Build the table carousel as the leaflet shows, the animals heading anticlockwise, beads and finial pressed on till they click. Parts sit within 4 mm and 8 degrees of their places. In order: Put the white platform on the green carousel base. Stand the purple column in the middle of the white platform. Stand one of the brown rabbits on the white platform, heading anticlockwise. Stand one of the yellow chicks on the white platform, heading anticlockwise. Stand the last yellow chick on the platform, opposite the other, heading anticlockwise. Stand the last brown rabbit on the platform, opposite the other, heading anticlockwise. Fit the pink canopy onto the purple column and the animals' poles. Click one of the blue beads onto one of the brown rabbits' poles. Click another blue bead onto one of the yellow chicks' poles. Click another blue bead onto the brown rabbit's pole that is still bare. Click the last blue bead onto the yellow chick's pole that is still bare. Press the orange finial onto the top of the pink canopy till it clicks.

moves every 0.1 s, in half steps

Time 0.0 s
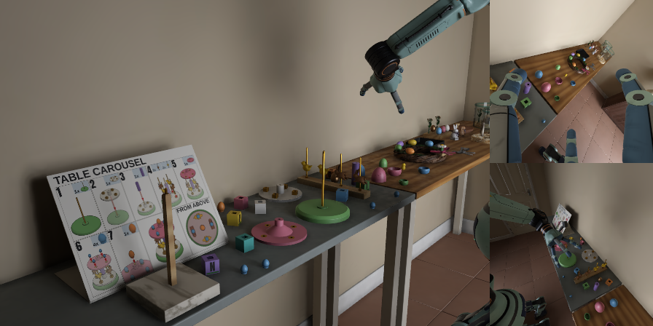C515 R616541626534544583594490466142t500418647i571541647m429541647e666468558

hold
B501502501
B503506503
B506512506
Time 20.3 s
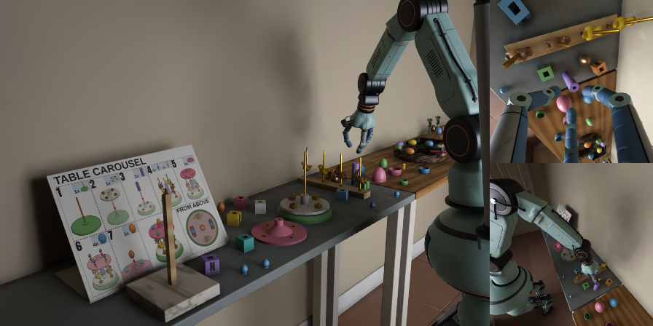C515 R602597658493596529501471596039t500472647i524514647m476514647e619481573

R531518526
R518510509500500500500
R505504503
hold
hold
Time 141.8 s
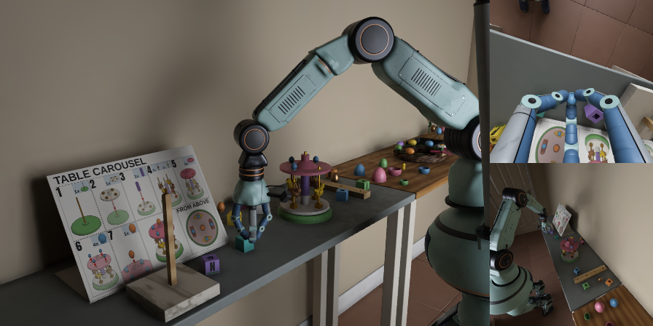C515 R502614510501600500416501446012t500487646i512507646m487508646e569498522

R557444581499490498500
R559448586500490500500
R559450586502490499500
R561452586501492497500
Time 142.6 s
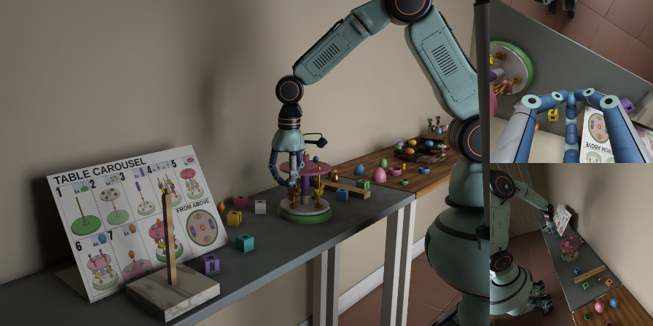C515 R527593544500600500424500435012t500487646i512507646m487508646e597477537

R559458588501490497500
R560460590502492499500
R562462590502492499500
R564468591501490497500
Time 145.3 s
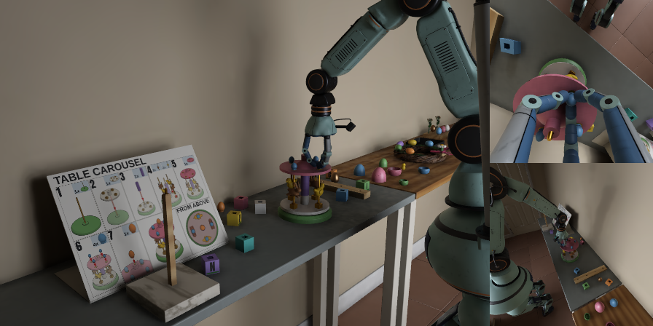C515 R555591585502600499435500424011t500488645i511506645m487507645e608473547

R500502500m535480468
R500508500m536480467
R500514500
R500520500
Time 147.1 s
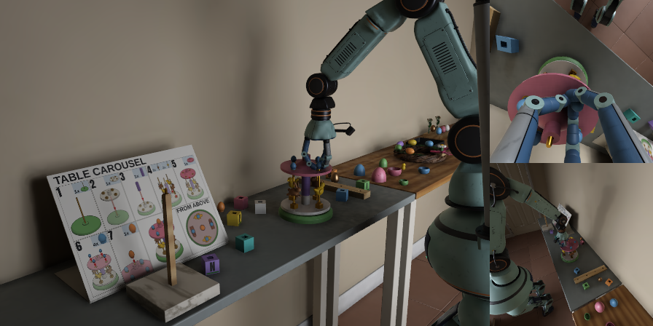C515 R555594585500600500435500424003t500494642i508493640m491509643e607474548

Rt500505497i489502495m512490493
Rt500502499i495501498m505496498
Rt500499500i500501500m499500500
Rt500497500i502502500m498501500
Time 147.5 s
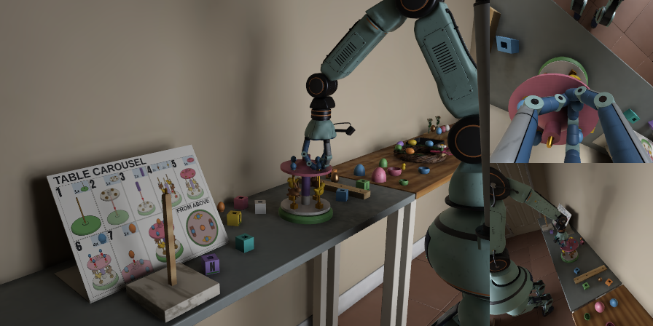C515 R555594585501600500435500424006t500493642i509492640m490509643e607474548

Rt500496500i503503500m497502500
hold
hold
Rm498502501
Rt500498501
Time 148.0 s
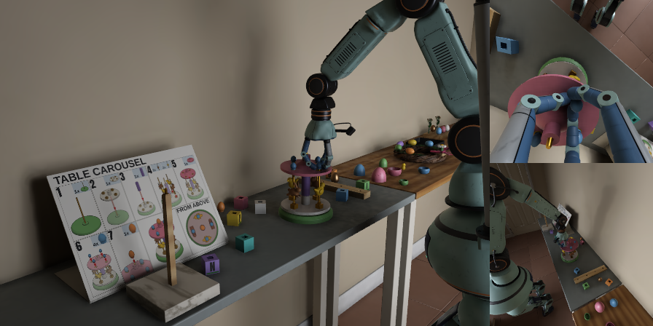C515 R555594585501600499435500424010t500491642i513494640m488510642e607474548

Rm498502502
R500502500i499501500
R500490500
R500476500t500499500m498503502
R500468500m500501500
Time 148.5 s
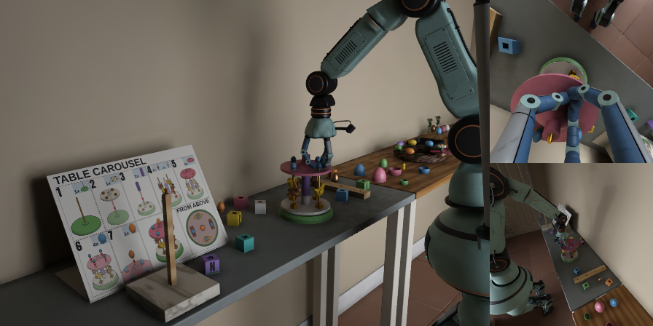C515 R555593585501600499435500424012t500490642i513494641m486511644e608474547

R498466501t500498501i501504501m500499500
R498478501t500494503i505506503m499498501
Rt500492503i504511504m498498502
R500500500t500493503i503511504m497499502
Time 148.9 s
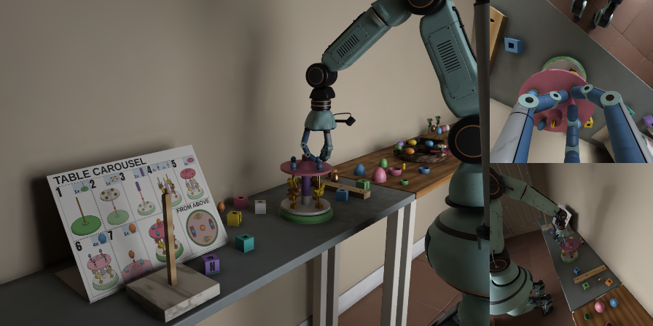C515 R555587585501600499435500424018t500484645i516501643m485511645e610472545

hold
Rt500501501i499504502m501499501
Rt500504501i497500502m503498501
Ri496499500
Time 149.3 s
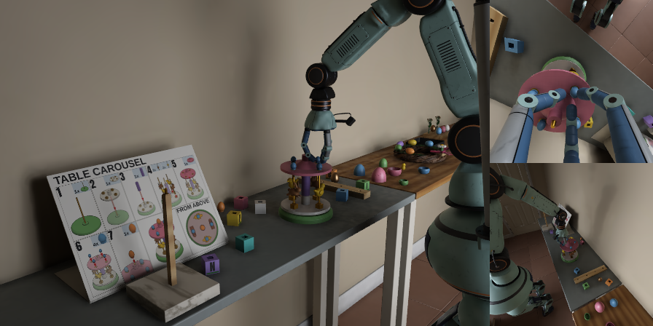C515 R555587585501600499435500424020t500483647i516509647m484509647e610472545

Rt500505500i495498500m504497500
Rt500506500i495497500m505497500
Rt500506500i496498500m505497500
Rt500505500i495497500m505497500
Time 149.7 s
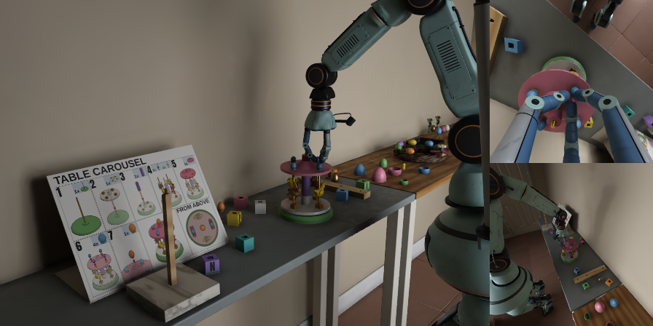C515 R555587585501600499435500424009t500488647i511507647m489507647e610472545

Rt500506500i495497500m505497500
Rt500505500i495497500m505497500
Rt500503499i497498498m504498498
Rt500505497i494496496m507496496
Rt500506497i493496496
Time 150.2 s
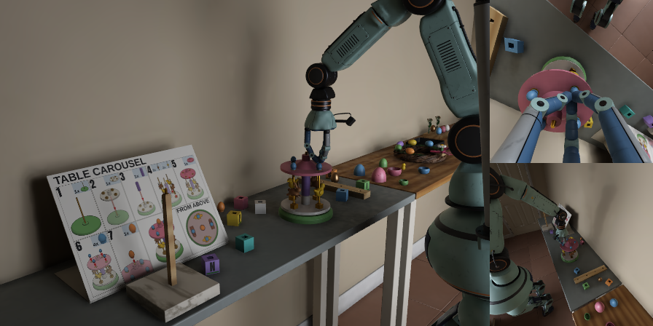C515 R555587585501600499435500424000t500494647i507504647m494504647e610472545

Rm506496497
Ri494496497
R500506500
R500514500
R500518500
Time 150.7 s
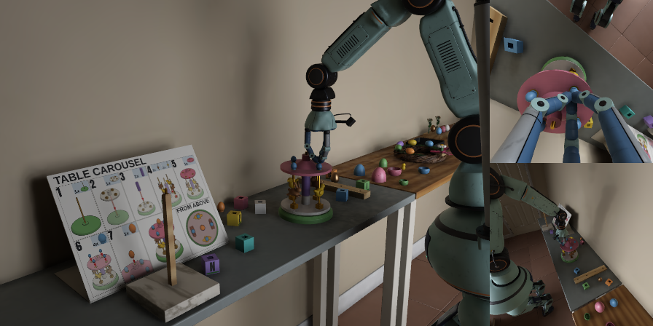C515 R555588585501600499435500424000t500494647i506504646m493504647e610473546

R498524501t500505498i495497498
R499528503
R499534503t500504497i495498499
R499534503m506497497
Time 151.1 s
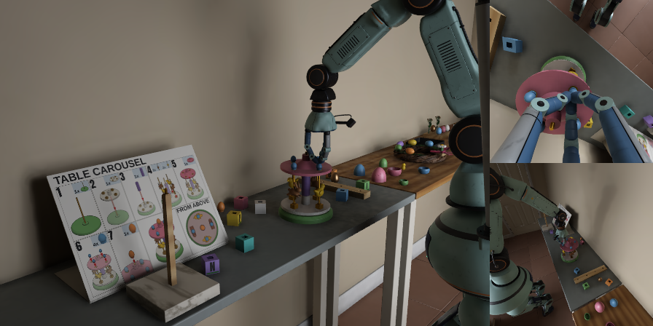C515 R555588585500600499435500424000t500493648i506503645m493503647e610473546

hold
Ri495500500
hold
Ri496500500
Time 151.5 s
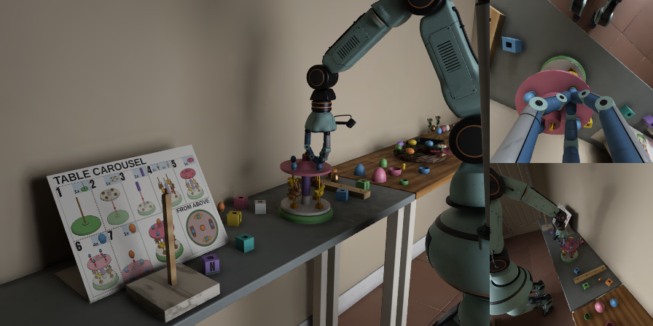C515 R555588585500600499435500424000t500492647i507502644m493503647e610473546

R499518503t500500499i499503501m502500499
R499498503t500490500i508508502m493506500
R496476501t500483500i515512502m486509500
R494454500503498501500t500484500i515510501m486509500
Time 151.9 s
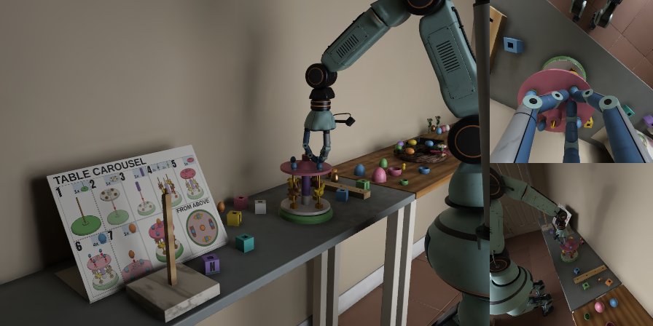C515 R554586585501600499435500424015t500483647i513509646m488507646e611472545

R465456496504494505500i510505501
R429478495504490507500
R404508503504488507500i501500500m498501500
R394532508505488509500t500501500
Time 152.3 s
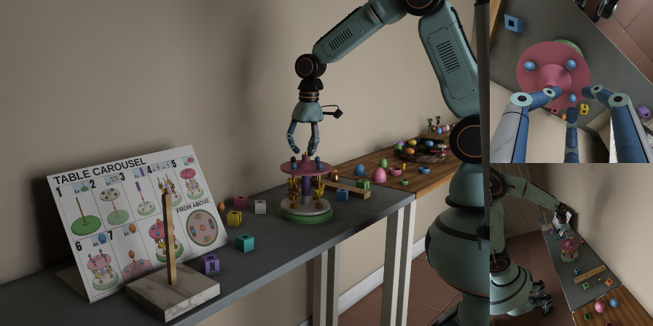C515 R541581585497600502440500420036t500474647i522513647m478513647e606474546

R397548512506488511500t500501500
R402556514506488511500t500501500i499499500m500499500
R405560519507488510500
R405566524507488510500
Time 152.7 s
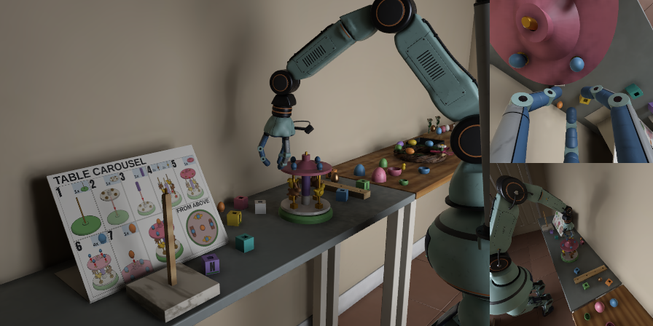C515 R519593588490599506448500414034t500475647i522513646m478513647e590484552

R407568525508488512500
R410572528508488512500
R413572530508486512500
R415572531507486510500
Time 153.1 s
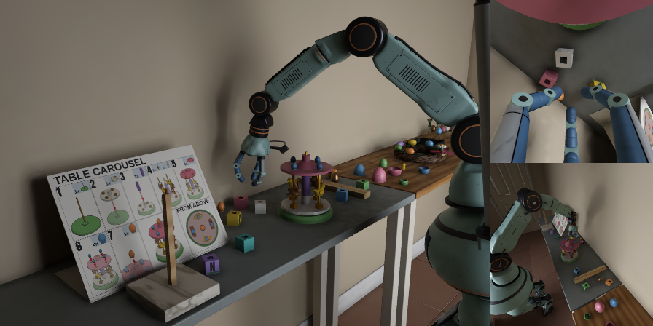C515 R501606593483598509456501410034t500475647i521513646m478512647e576500557

R424566530507488510500
R433558527507490510500
R448546521507492508500
R465532515
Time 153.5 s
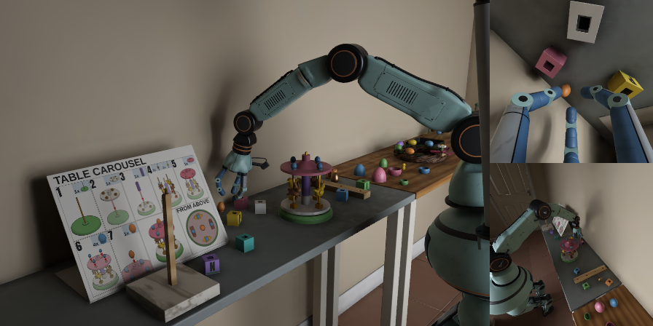C515 R483620600476596512464503407034t500475647i521512646m478512647e566515561

R482516510503498503500
R495506504
hold
hold
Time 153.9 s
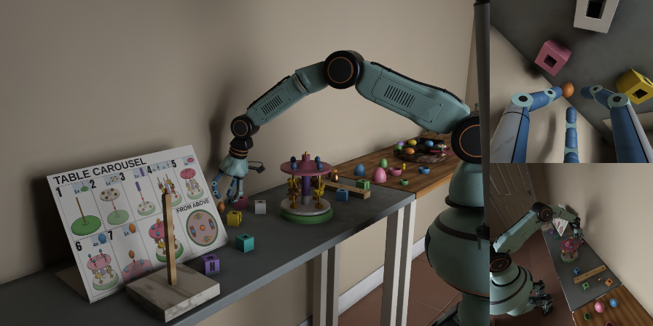C515 R481623601475596513465504406034t500475647i521512646m478512647e565518562

hold
hold
hold
R487506506508502498500
R475512514513502494500
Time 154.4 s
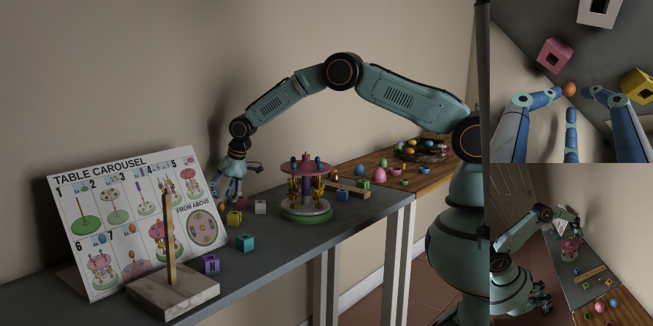C515 R479623602476596517465508407034t500475647i521512646m478512647e564519561

R474524512513502494500
R482534508511502496500
R491538505
R499534503
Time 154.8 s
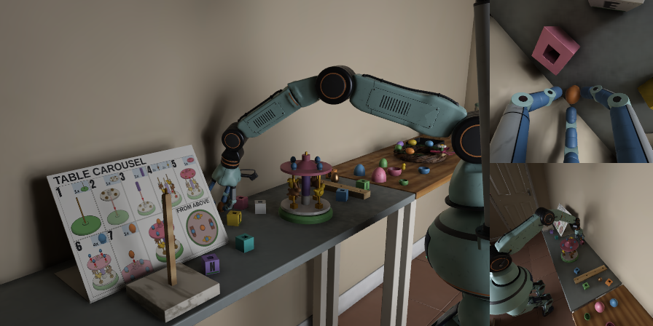C515 R476630604479595523464514408034t500475647i521512646m478512647e560528561

R500520500
hold
R500500500
hold
Rt500505500i496498500m504498500
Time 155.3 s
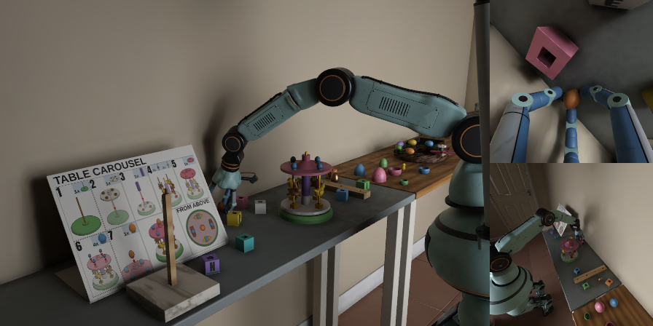C515 R476632604478595523464514408034t500475647i521512646m478512647e559530561

hold
Rt500505500i496498500m504498500
Rt500505500i496497500m504498500
Rt500505500i496497500m504498500
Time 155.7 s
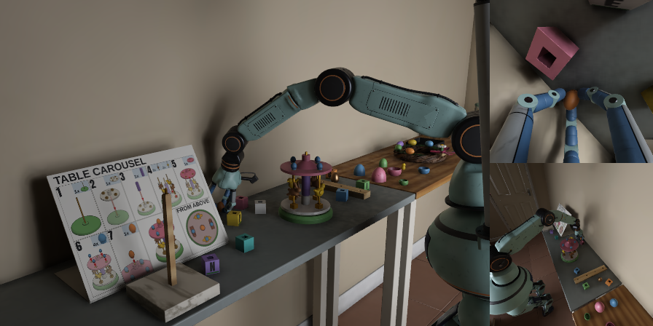C515 R476632604478595523464514408023t500481647i517510647m482510647e559530561

Rt500501500i500499500m501500500
Rt500506497i493496496m508496496
Rt500511494i485492492m514491492
Rt500515492i481489488m519488488
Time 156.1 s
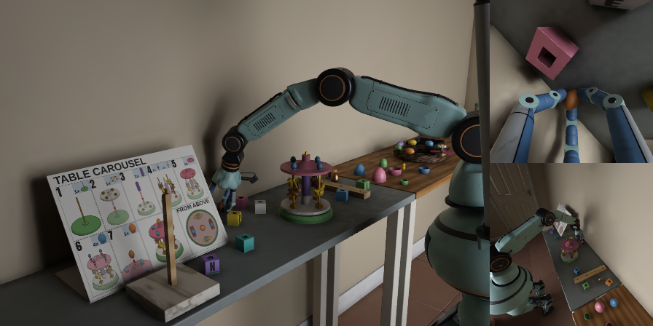C515 R476632604478595523464514408020t500483646i516509646m484510646e559530561

Rm518489489
Ri482490489m517489490
hold
hold
R500480500
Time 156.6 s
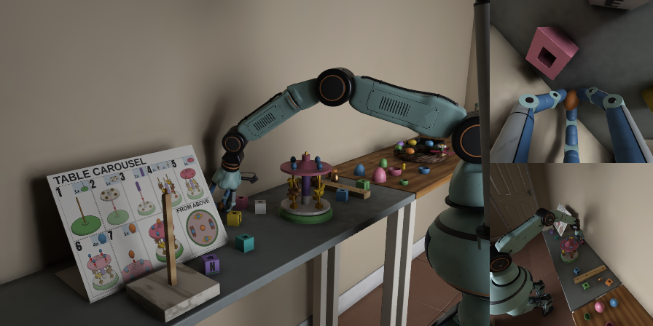C515 R476632604479595523464514408019t500483646i515509646m485509646e559530561

R504456499
R518438490
R536428482500502500500
R559420479
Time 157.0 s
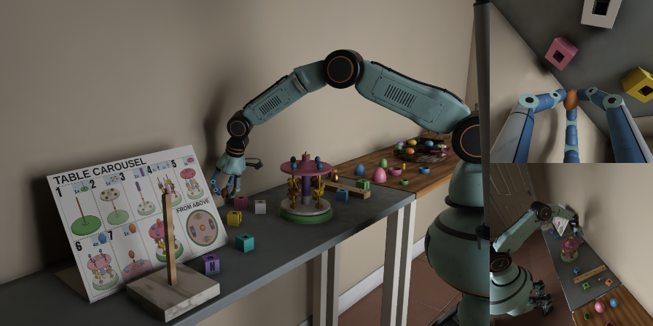C515 R481617601478595524463514408019t500483646i515509646m485509646e564518559

R579418477499502498500
R591420482
R594424487
R598424490499502498500
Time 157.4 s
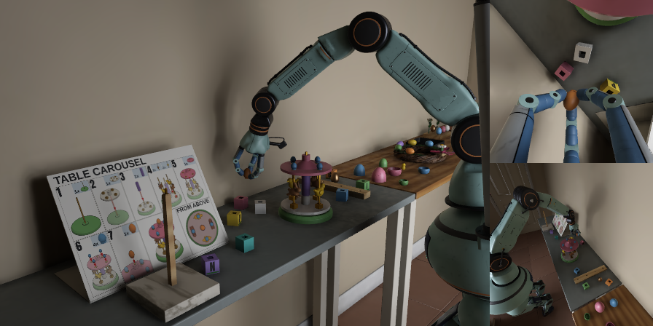C515 R502600598478595524463514408019t500483646i515509646m485509646e579495554

R598428492499504498500
R597430497499504498500
R600430498497504497500
R602430497497506497500
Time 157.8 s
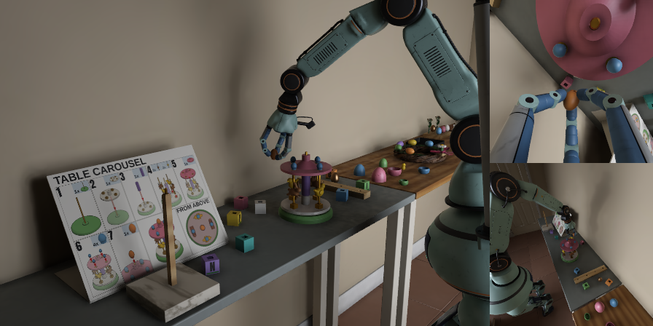C515 R523584597479595524460514409019t500483646i515509646m485509646e598479548

R599432496499506498500
R594440493499506498500
R581452491
R556478493
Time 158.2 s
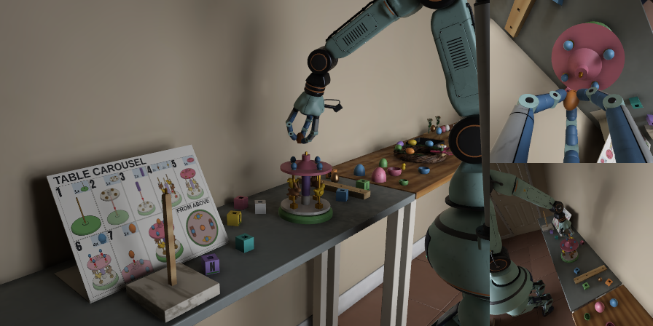C515 R543572595480595524457514411019t500483646i515509646m485509646e617469540

R532502494499502498500
R512508498
hold
R500500500499500498500
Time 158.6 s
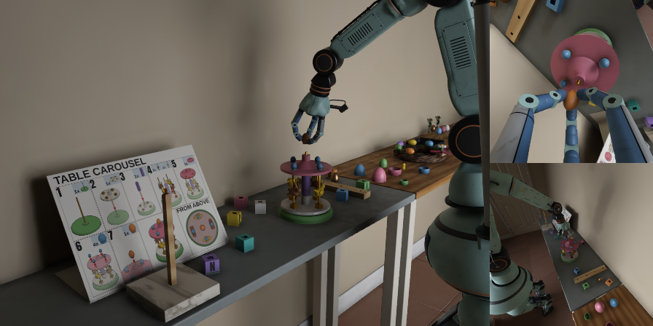C515 R545574594481595524456514411019t500483646i515509646m485509646e619469539

R500500500
hold
hold
Ri481491489m516488490
hold
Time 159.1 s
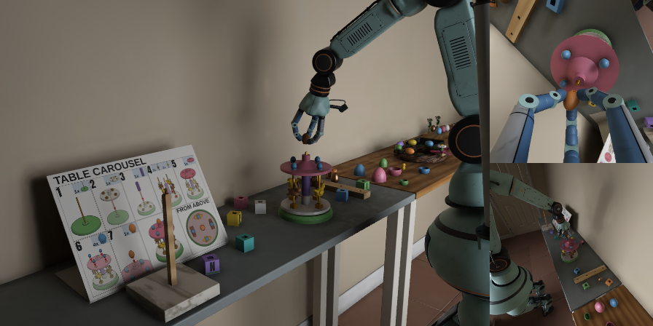C515 R545574594481595524456514411019t500483646i515509646m484509646e619469539

hold
R502514499t500509496i487494494m511492494
R504528499
R504530499
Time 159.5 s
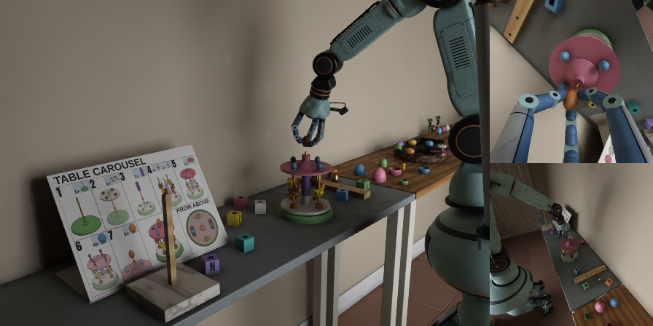C515 R546576594481595524456514411020t500483646i515509646m484509646e618469539

R504526499m512492494
R502520499
R500516500
hold
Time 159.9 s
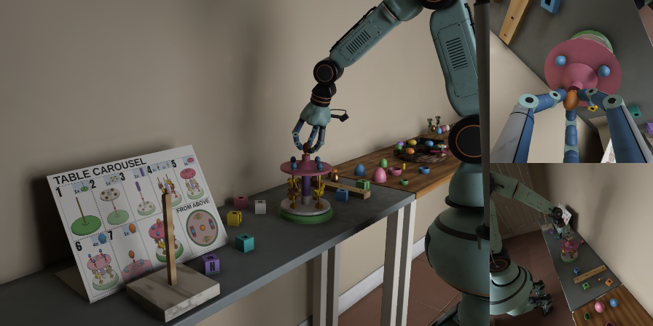C515 R546581594481595524456514411020t500483646i515510646m484509646e616470541

hold
hold
Rt500516492i481489488m520488488
Rt500522487i474484481m527484481
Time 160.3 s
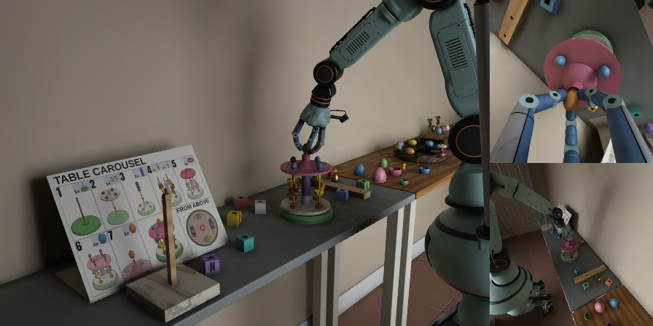C515 R546581594481595524456514411019t500483646i515509646m484509646e616470541

Ri473484480
R500502500
R500508500
R500514500
